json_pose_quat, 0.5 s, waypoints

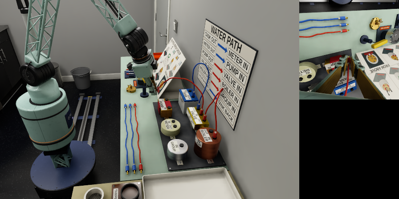R 694 -203 120, 28 26 -92, 26 91 34, 13. Camera 554 -1172 701, 10 83 -55, 99 -12 0
{"arm": {"position": [0.694, -0.203, 0.120], "rotation": [0.121, 0.151, 0.969, 0.154], "gripper": 0.013}}

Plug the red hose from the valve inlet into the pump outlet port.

{"arm": {"position": [0.740, -0.212, 0.147], "rotation": [0.285, 0.022, 0.956, 0.064], "gripper": 0.000}}
